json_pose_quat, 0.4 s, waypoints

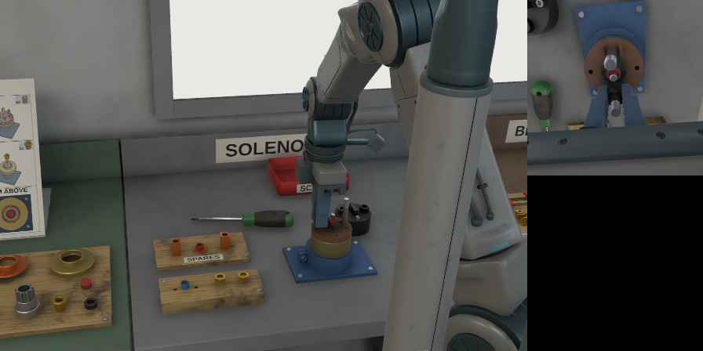R 484 145 100, 0 0 -100, -99 -14 0, 15. Base. Camera -546 326 730, 88 -7 -47, -6 -100 3
{"arm": {"position": [0.484, 0.145, 0.100], "rotation": [0.001, -0.755, 0.655, -0.001], "gripper": 0.015}, "base": [0.000, 0.000, 0.000]}

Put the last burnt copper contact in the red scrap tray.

{"arm": {"position": [0.490, 0.145, 0.181], "gripper": 0.000}}
